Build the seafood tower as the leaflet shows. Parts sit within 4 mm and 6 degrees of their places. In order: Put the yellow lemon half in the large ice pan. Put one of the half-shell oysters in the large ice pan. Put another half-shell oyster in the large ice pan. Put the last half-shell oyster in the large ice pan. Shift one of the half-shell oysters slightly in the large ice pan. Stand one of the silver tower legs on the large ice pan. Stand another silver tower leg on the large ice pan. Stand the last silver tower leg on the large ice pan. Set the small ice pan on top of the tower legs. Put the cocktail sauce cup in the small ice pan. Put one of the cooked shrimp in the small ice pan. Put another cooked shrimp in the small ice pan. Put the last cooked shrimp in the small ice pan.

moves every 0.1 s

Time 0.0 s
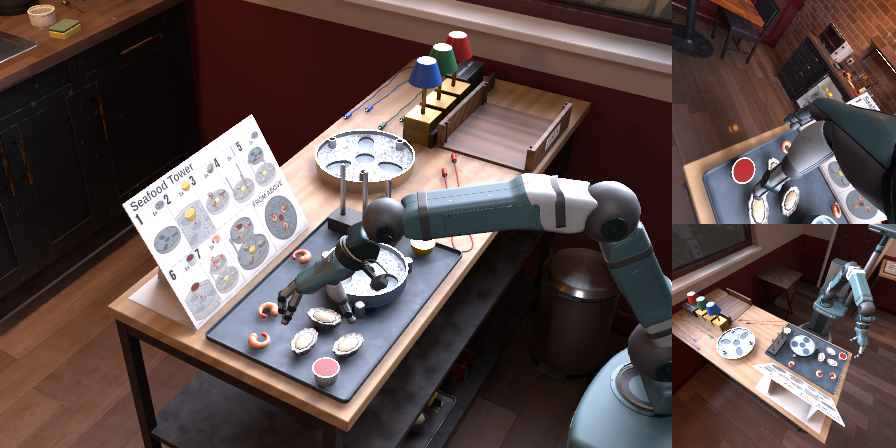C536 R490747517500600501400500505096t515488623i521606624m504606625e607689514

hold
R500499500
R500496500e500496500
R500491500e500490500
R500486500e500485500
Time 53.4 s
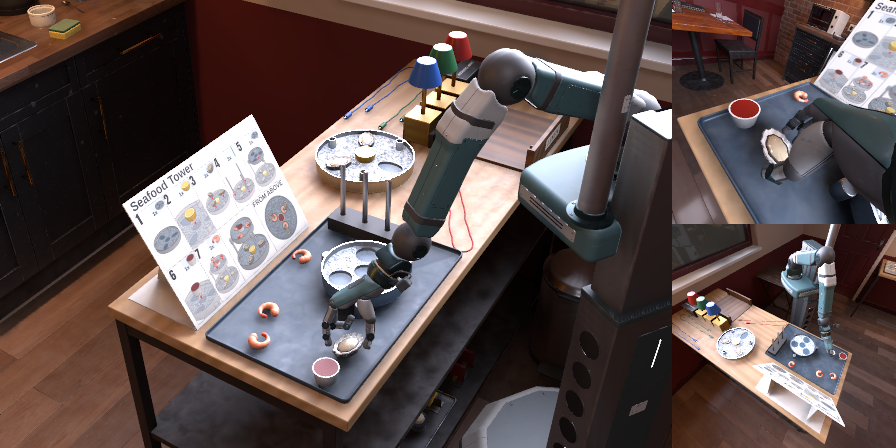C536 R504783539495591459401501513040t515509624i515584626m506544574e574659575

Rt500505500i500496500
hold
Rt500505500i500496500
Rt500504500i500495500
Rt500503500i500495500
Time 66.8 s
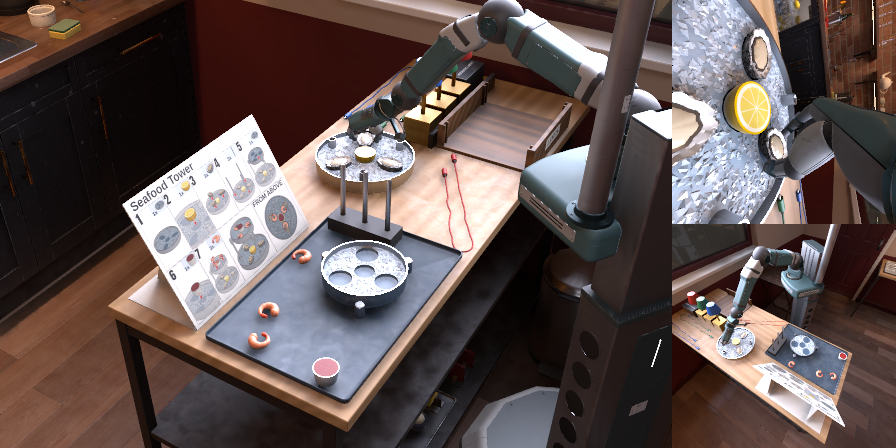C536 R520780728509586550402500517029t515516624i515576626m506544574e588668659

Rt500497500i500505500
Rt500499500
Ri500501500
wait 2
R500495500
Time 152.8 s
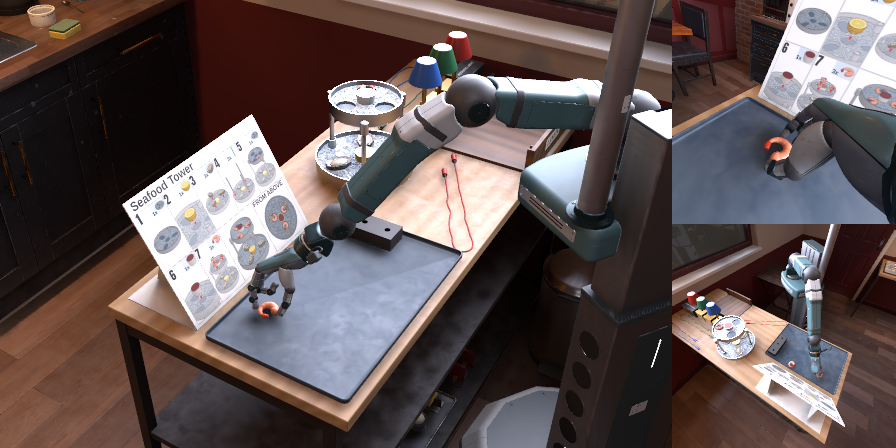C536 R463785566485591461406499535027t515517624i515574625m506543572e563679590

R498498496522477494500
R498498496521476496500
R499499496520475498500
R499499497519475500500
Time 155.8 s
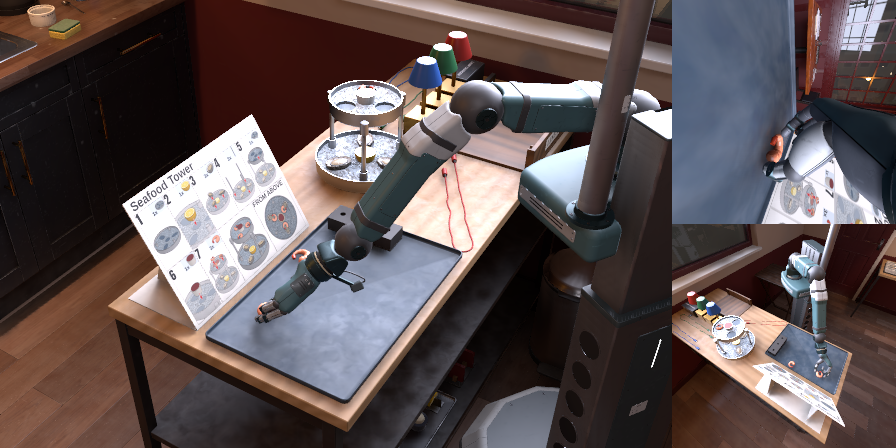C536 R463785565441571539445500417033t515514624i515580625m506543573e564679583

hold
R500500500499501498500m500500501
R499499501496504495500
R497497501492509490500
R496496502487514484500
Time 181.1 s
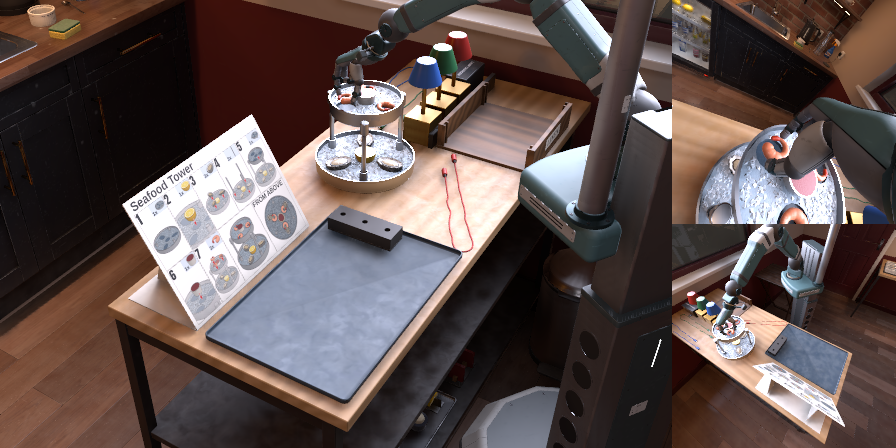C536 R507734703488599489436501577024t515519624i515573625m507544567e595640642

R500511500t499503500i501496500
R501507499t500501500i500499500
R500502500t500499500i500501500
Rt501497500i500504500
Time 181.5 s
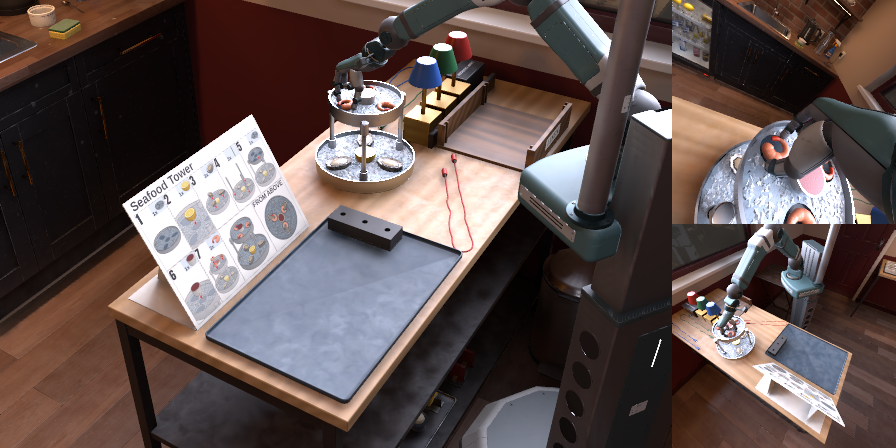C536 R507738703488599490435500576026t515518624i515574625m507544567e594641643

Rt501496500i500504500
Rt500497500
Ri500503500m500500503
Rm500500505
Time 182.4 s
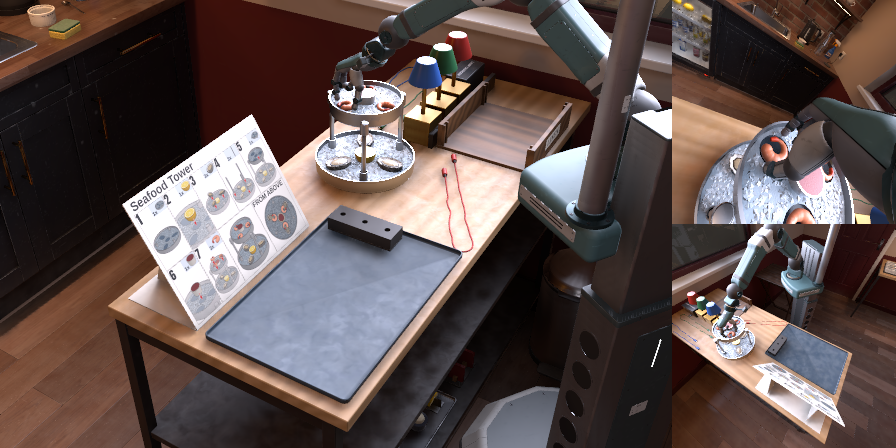C536 R507737703488599490436500576032t515514624i515579625m507543574e594641643

R502480500t500494500i500506500
R509474501501498498500t500487500i500513500
R516472502503496497500
R522466503505494496500
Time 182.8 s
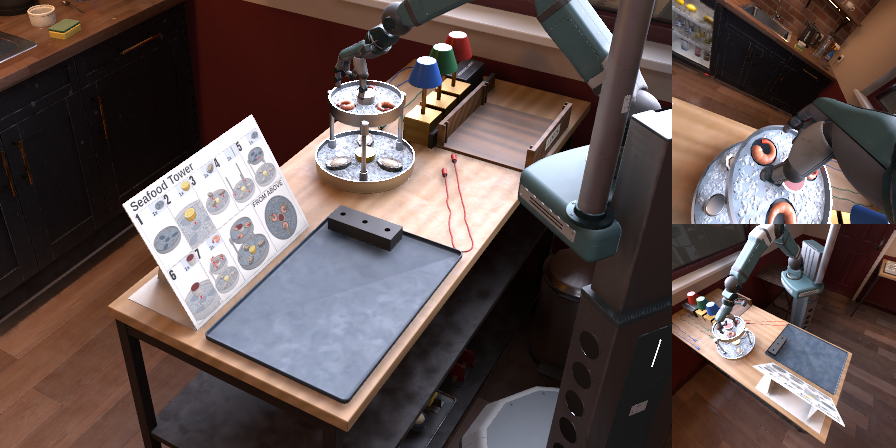C536 R510728704490599492434500575047t515504624i515590625m507543574e598636640

R525459503505493495500
R526460503505493494500
R524467503504494495500
R519480503503496496500
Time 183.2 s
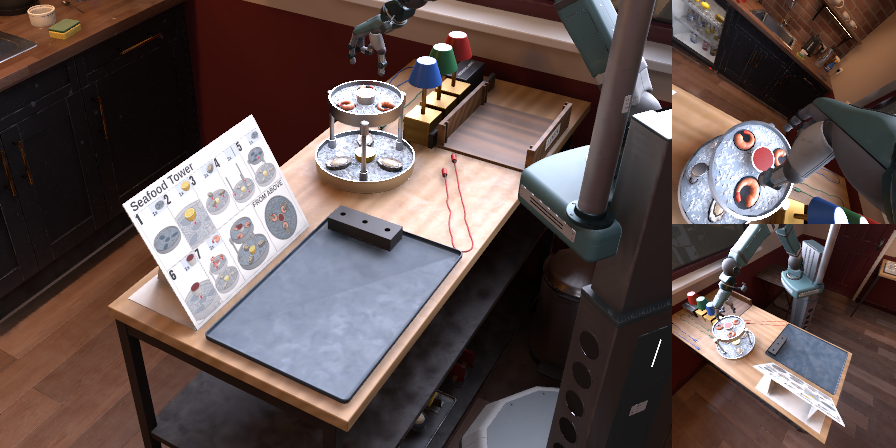C536 R520713705498600498427499568051t515501624i515592625m507543574e607627635

R514491502502497497500
R508497502
hold
hold
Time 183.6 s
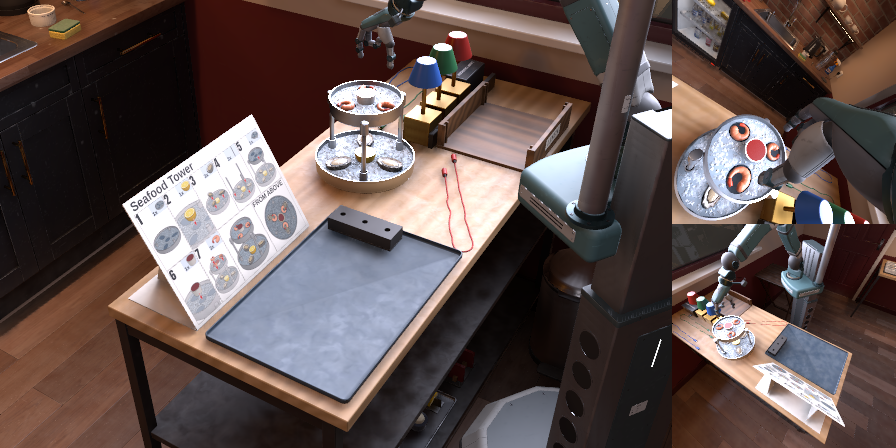C536 R524710706500600500425500566051t515501624i515592625m507543574e610625634

hold
hold
hold
hold
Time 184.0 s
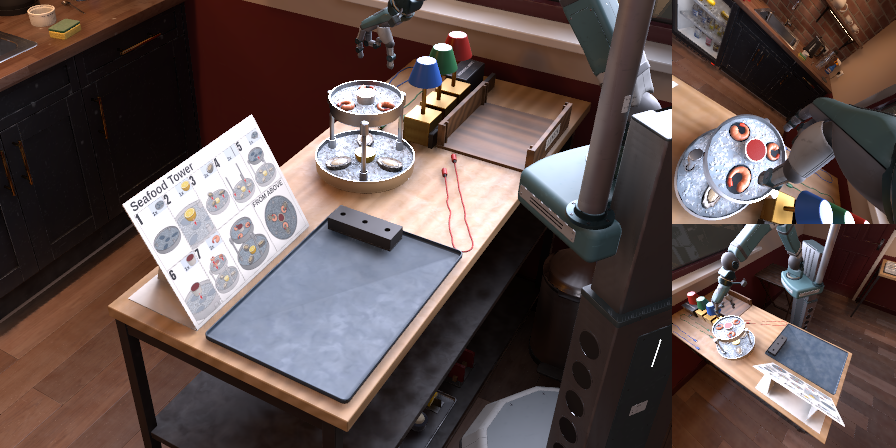C536 R524710706500600500425500566051t515501624i515592625m507543574e610626634

hold
hold
hold
hold
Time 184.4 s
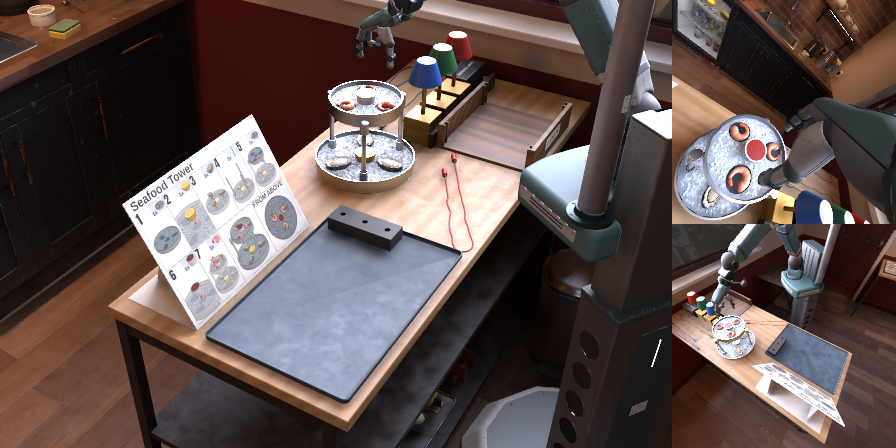C536 R524710706500600500425500566051t515501624i515592625m507543574e610626634

done
